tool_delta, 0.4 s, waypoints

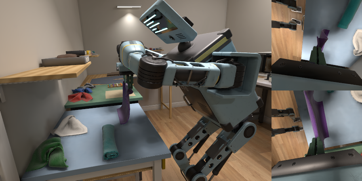R -72 197 1011, 4 97 -22, -98 0 -19, 4. L -41 197 856, -2 99 10, -98 0 -19, 3. Base. Camera 1162, -1 25 97, 100 5 0

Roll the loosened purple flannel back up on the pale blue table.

R507456469500500500501 L496455468500500500497 B500500500
